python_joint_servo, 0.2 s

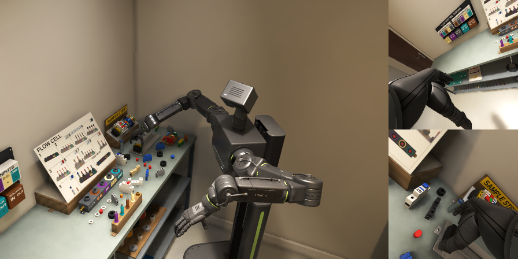R joints 81 83 -103 103 46 -52 72, 489 -481 96, 0 0 -100, 85 -53 0, 42, tips 12 2 104, 12 76 106, 5 36 62, -9 34 54, -18 33 50. L joints 52 121 -41 118 108 -57 8, 362 465 351, 0 0 -100, -100 0 0, 81, tips 13 10 103, 18 -89 104, 3 -90 105, -11 -90 102, -24 -88 86. Torso joints 734. Base. Camera 589 1232 1193, -22 -84 -49, -97 21 8
right.servo_j([1.417, 1.445, -1.790, 1.789, 0.809, -0.900, 1.263])
right.gripper.move(0.042)
right.move_thumb(0.012, 0.002, 0.104)
right.move_index(0.012, 0.076, 0.106)
right.move_middle(0.005, 0.036, 0.062)
right.move_ring(-0.009, 0.034, 0.054)
right.move_little(-0.018, 0.033, 0.050)
left.servo_j([0.907, 2.104, -0.718, 2.064, 1.894, -0.998, 0.134])
left.gripper.move(0.081)
left.move_thumb(0.013, 0.010, 0.103)
left.move_index(0.018, -0.089, 0.104)
left.move_middle(0.003, -0.090, 0.105)
left.move_ring(-0.011, -0.090, 0.102)
left.move_little(-0.024, -0.088, 0.086)
torso.move(0.734)
base.move(0.000, 0.000, 0.000)

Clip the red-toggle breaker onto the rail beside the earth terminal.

right.servo_j([1.499, 1.332, -1.829, 1.908, 0.770, -1.074, 1.422])
right.move_index(0.012, 0.077, 0.105)
right.move_middle(0.005, 0.037, 0.062)
right.move_ring(-0.008, 0.034, 0.055)
right.move_little(-0.017, 0.033, 0.049)
left.servo_j([0.907, 2.104, -0.713, 2.061, 1.896, -1.003, 0.134])
torso.move(0.732)
